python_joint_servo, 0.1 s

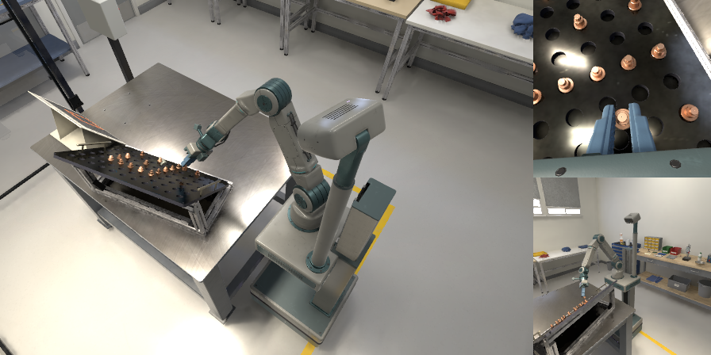R joints 14 29 19 117 80 24 124, 606 128 181, 46 53 -71, -11 -76 -64, 15. Torso joints 590. Base. Camera -199 626 1284, 35 -47 -81, -81 -59 -1
arm.servo_j([0.250, 0.499, 0.329, 2.035, 1.395, 0.418, 2.162])
arm.gripper.move(0.015)
torso.move(0.590)
base.move(0.000, 0.000, 0.000)

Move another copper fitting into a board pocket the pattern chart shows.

arm.servo_j([0.203, 0.601, 0.250, 1.872, 1.212, 0.489, 2.326])
arm.gripper.move(0.000)
